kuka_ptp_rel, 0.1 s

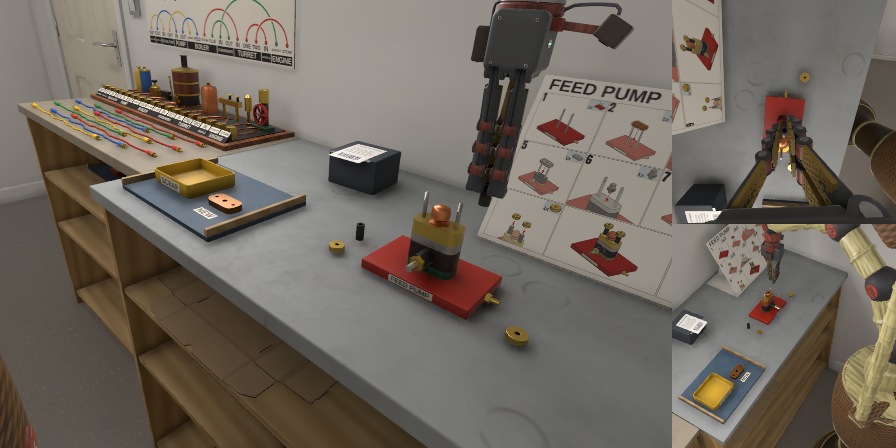R joints 0 29 21 73 0 57 -119, 711 -4 1031, -1 0 -100, -88 -47 1, 10. Torso joints 267. Camera 312 -327 1194, 45 77 -45, 88 -48 6

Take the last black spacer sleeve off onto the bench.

PTP_REL {A1 1.22, A2 2.12, A3 0.07, A4 -1.48, A5 -0.10, A6 -0.76, A7 7.25}
GRIP(0.3)
